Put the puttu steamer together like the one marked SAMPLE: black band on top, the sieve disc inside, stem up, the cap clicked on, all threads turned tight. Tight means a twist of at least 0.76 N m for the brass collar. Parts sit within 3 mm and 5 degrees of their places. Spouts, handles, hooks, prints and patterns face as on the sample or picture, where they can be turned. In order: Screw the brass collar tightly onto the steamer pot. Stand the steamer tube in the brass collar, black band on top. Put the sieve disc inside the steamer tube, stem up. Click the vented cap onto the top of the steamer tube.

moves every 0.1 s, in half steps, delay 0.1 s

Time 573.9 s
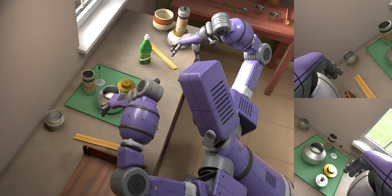C548 R559713499500600500407500536096t515488623i521606624m504606625r487607622e641709506 L492725424500600500593500464096t515512623i521394624m504394625r487393622e503707347

hold
R500496500 L500496500
R501486499e501488501 L501484499e494502511
R503472497e503474503 L504470499e492498515
R503458500e504460502 L503458500e495486515
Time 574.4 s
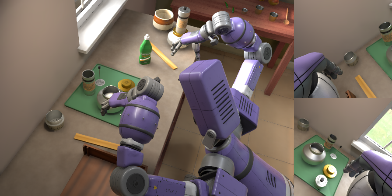C548 R559711498500600500407500536096t515488623i521606624m504606625r487607622e641708506 L493722423500600500593500464096t515512623i521394624m504394625r487393622e502707347

R503450500e504450496 L500450500e499478517
R500450500501500501500e504450493 L500450500501500501500e501476516
R500454500e504454496 L500454500e502474511
R500458500e504456496 L500460500e503472509
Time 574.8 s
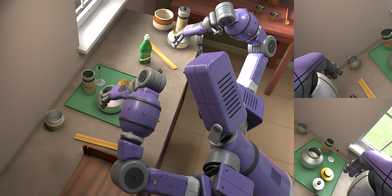C548 R560701498499600501407499536096t515488623i521606624m504606625r487607622e641698505 L493712423500600501593501464096t515512623i521394624m504394625r487393622e502703351

R500462500e506456497 L500462500e504472507
R500460500e503454497 L500460500e504472510
R499458501e503454497 L499458501e504468510
R499458501e503454497 L499460501e504468507
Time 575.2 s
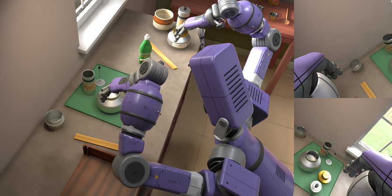C548 R560690498499600501407499536096t515488623i521606624m504606625r487607622e642685504 L493701423500600501593501464096t515512623i521394624m504394625r487393622e503695353

R500458500e503454497 L500460500e505466506
R500456500e502452496 L500458500e505462506
R497456500e502452496 L500456500e506460503
R497460500e502454496 L497458500e506462503
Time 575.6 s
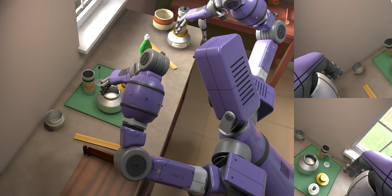C548 R560682498499600501407499536096t515488623i521606624m504606625r487607622e643678504 L493693423499600501593501464096t515512623i521394624m504394625r487393622e504690354

R499466501e501460499 L497466500499500499500e504466502
R499476501499500499500e503470503 L499478501e503472497
Re500482503 L499490501
hold
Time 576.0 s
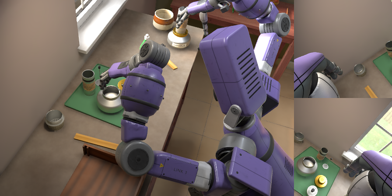C548 R559676499500600500407500535096t515488623i521606624m504606625r487607622e643669503 L493687424500600500593500464096t515512623i521394624m504394625r487393622e505682354

hold
hold
hold
R500498500
B505501508
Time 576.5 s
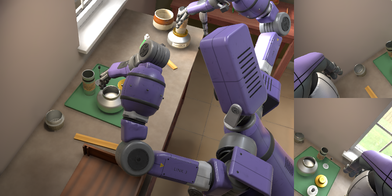C548 R559676499500600500406500535096t515488623i521606624m504606625r487607622e643669504 L492687424500600500593500464096t515512623i521394624m504394625r487393622e505682354

B515504524
B526508542
B534510554
B537511559
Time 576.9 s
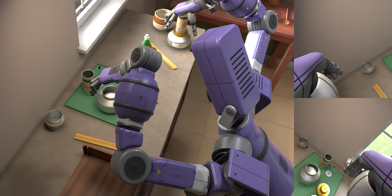C548 R543676494500600500404500527096t515488623i521606624m504606625r487607622e630669506 L483687414500600500596500473096t515512623i521394624m504394625r487393622e501682347

B534511555
B528509545
B517505528
hold
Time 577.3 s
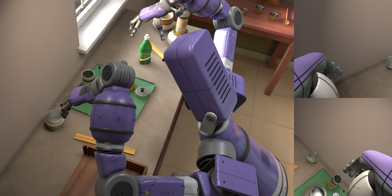C548 R512676482500600500401500512096t515488623i521606624m504606625r487607622e596668507 L465687393500600500599500487096t515512623i521394624m504394625r487393622e494682330

hold
hold
hold
hold
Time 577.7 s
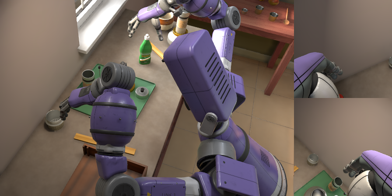C548 R513676482500600500401500512096t515488623i521606624m504606625r487607622e592668507 L466687393500600500599500488096t515512623i521394624m504394625r487393622e494682328

hold
hold
hold
Lt500502499i500497498m500499499
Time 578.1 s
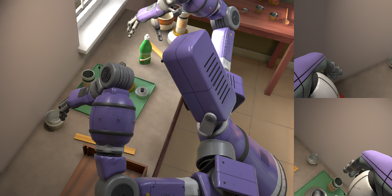C548 R512676482500600500401500512096t515488623i521606624m504606625r487607622e592668507 L465687393500600500599500488096t515512623i521394624m504394625r487393622e494682328

Lt500509496i500489495m500493497r500497498
Lt500517491i500482489m500487492r500489494
Lt498519487i500480487m500480486r500485491
Lt498514489i500486487m500487489r500485489
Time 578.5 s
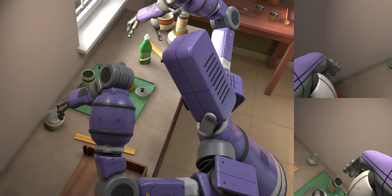C548 R512676482500600500401500512096t515488623i521606624m504606625r487607622e592668507 L465687393500600500599500488096t515525617i521381618m504384619r487386618e494682328

Lt499507493i500492492m500491492
Lt501504496m500495496r500493494
Lr500494495
R500502500 L500502500
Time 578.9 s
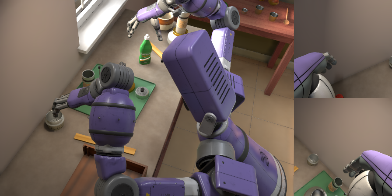C548 R512676482500600500401500512096t515488623i521606624m504606625r487607622e592668507 L465687393500600500599500488096t514536607i521370607m504371609r487372607e494682328

R498518508500508500500 L502512512504498500500e500504496
R492540518500516500500 L506528527512498500500e501502490
R487566530500526500500 L508546543519496501500e499512489
R485584536500534500500 L509560557525494500500e492530498
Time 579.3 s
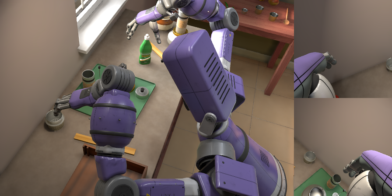C548 R511682484500600500402500520096t515488623i521606624m504606625r487607622e592671508 L466691397500600506599501489096t515536607i521370607m504370608r487369604e494682327

R483594539500538500500 L511572565530494500500
R481596540500538500500 L512574567531494501500
R484594541500538500500 L512574567531494501500
R484594541502538499500e475574521 L512572567531494501500
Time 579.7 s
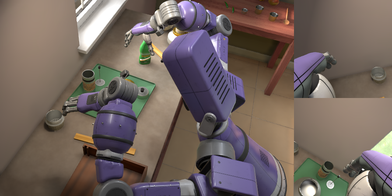C548 R507702493500600499411500546096t515488623i521606624m504606625r487607622e590684514 L468706411498596526600503494096t515536607i521370607m504370608r487369604e492691328

R483594539502538499500e490544510 L513572568531494501500
R483596539502538499500 L513574568531494499500
R484594541500538500500 L512572567530494500500
R484598541500538500500 L513576568531494501500
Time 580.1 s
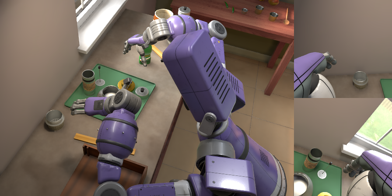C548 R503722501500600500427500569096t515488623i521606624m504606625r487607622e587694516 L471721427497588547600504500096t515536607i521370607m504370608r487369604e490705332

R483598544500538500500 L513576568531494501500
R482598542503538501500 L513576568532494500500e509576529
R484596541503538501500 L513576568532494500500e515576531
R484596541500538500500 L512576567531494501500e519578535
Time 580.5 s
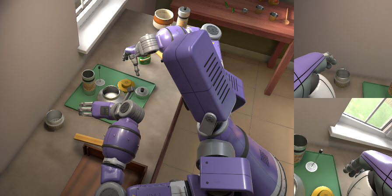C548 R500743510500600500449500586096t515488623i521606624m504606625r487607622e584699517 L474737442494575565600504505096t515536607i521370607m504370608r487369604e490721339

R484596541500538500500 L513576568531494501500e526582538
R483598539500538500500e462576494 L513576568531494501500e534582541
R483592539500538500500e463570491 L513574568531494501500e540578542
R483590539503536501500 L513578568531492501500e546576545
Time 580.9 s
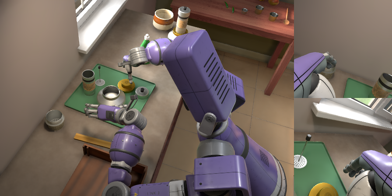C548 R496763519500600499476501597096t515488623i521606624m504606625r487607622e576715517 L476752457491559580599503510096t515536607i521370607m504370608r487369604e496738347

R488578527503528501500 L512574567531492501500e550572545
R493558516500518500500 L510570563528494501500e553564546
R497532506500508500500 L509558550521496500500e545546539
R499512503 L507542537513496502500e532528533
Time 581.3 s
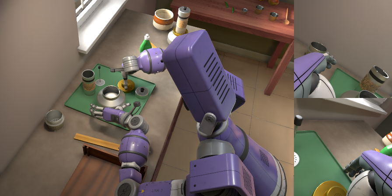C548 R494778524500600499494501600096t515488623i521606624m504606625r487607622e570726514 L479767472487542590599500514096t515536607i521370607m504370608r487369604e506753357

L503522521e519514522
L499508507
R500498500 L497500499502500499500
hold
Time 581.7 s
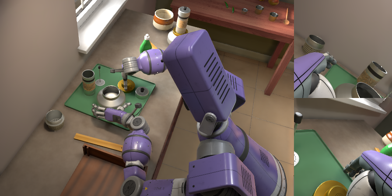C548 R494779524500600500494500600096t515488623i521606624m504606625r487607622e570727514 L479771476485538591599501516096t515536607i521370607m504370608r487369604e511757362

hold
R500518500
R501538502t500502501i500498501m500497500r500497500
R501546502t500505501i500495501m500495500r500495500
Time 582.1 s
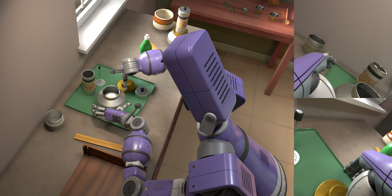C548 R494781524500600500494500600096t515488623i521606624m504606625r487607622e570728514 L479771476486537592599500516096t515536607i521370607m504370608r487369604e511757361

R500538500t500504501
R502522499t500505501i500498501m500499500
Rt500501500m500499500
R500500500
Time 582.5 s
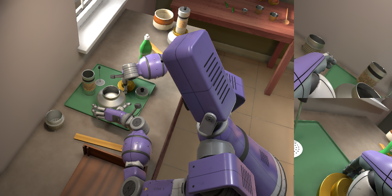C548 R494788524500600500494500600093t515493624i521601626m504602625r488602622e570730513 L479771476485537592599500516096t515536607i521370607m504370608r487369604e511757361

Ri500498500m500497500r500497500
Ri500492500m500492500r500492500
Ri500490499m500489500r500490500
Rt500515502i500497501m500498500r500497500
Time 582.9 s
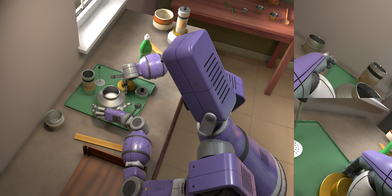C548 R494788525500600500494500600088t515493624i521596626m504597625r488596622e570730513 L479771476485537592599500516096t515536607i521370607m504370608r487369604e511757361

Rt501534501i499491502m500496500
Rt502551496i499480502m500491500
R499496503t502547496i499475502m500486500 L499502503
R500476500t502545495i499472501m501483500r500492500 L499512514
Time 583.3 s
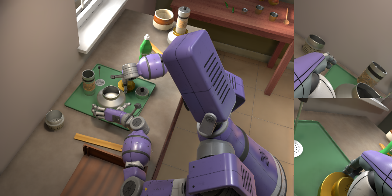C548 R494788524500600500494500600083t515499625i521597626m503599625r487596622e570730513 L479771476485537592599500516096t515536607i521370607m504370608r487369604e511757361

R500454500m501482499 L498520529
R500438500500486500500 L499522535
R499430498500472500500r501495500 L498522533
R500512500500506500500r501497500 L498500501
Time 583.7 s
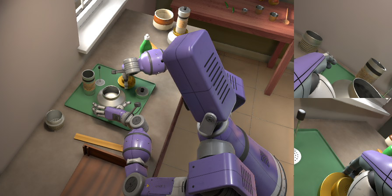C548 R494778524500600500487500599083t516499625i521596626m503598625r487593621e571726514 L479773480486537592599500516096t515536607i521370607m504370608r487369604e513757365

hold
R499530498
L499498498
hold
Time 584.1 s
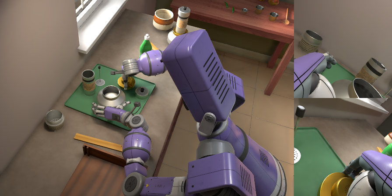C548 R494782524500600500493500600083t516499625i521596626m503598625r487594621e570727514 L479774480486537592599500516096t515536607i521370607m504370608r487369604e513757366

Rt500546494r501496501
L500500500e482480501
Rr501494501 Le467460502
Le462450505
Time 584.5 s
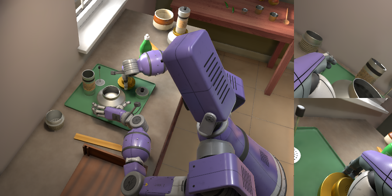C548 R494782524500600500493500600083t515499625i521596626m503598625r488594622e570728514 L479773480485537592599500516096t515536607i521370607m504370608r487369604e511756366

Le465448508
Le473456508
hold
hold
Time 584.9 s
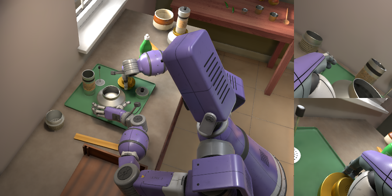C548 R494782524500600500493500600083t515498625i521596626m503598625r488593622e570728514 L479773480485537592599500516096t515536607i521370607m504370608r487369604e504746367

hold
hold
R500478500500494500500 L500508512e512512509
R500456500500488500500 L499518523e525526520
R499442498500478500500 L499518531e532530525
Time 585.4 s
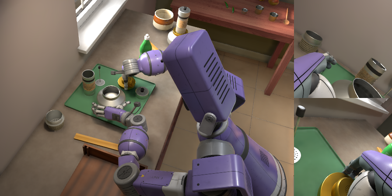C548 R494780524500600500491500600083t515498625i521596626m503597625r488593622e571727514 L478774481485537592599500516096t515536607i521370607m504370608r487369604e505746368

R500440496500470500500 L496514530e533526527
R496438489500466500500 L498512529e531522526
R492440482500466500500 L498512524e530520525
R484446472500466500500 L496508514
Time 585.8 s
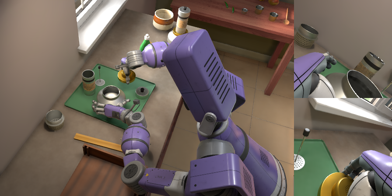C548 R494768523500600500471500596083t515498625i521596626m503598625r488593622e575717517 L478777487486537592599500515096t515536607i521370607m504370608r487369604e511751374

R480456463500466500500
R475470452499466498500 L500500500
R473480447499466498500 L500500500
R472488445498464501500
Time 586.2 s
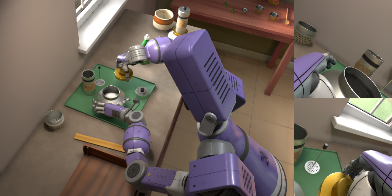C548 R490759516500600500448500586083t515499625i521596626m503597625r488593622e575715517 L478778489486537592599500516096t515537607i521370607m504370608r487369604e514753376

R472496445498466501500
R471498443500466500500 Lt499500500
R470500441500466500500 Lt499499499
R471500443500466500500
